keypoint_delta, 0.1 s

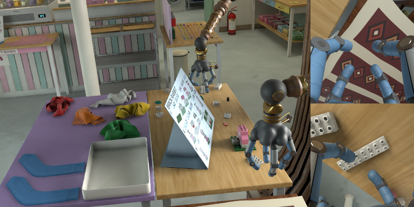R 237 873 2184, 0 100 0, -99 0 -10, 41, tips 0 -31 163, 146 0 157, 0 30 162, -145 0 158. L 344 749 1070, 0 100 0, 100 0 -9, 60, tips 0 40 179, 40 0 179, 0 -40 179, -40 0 179. Base. Camera 909, -3 41 91, 100 8 0

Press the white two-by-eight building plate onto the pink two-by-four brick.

R501515501505499500496499499t500499500i500500500m500500500r499500500 L500500500500500500500500500i500500500m500500500r500500500 B500500500
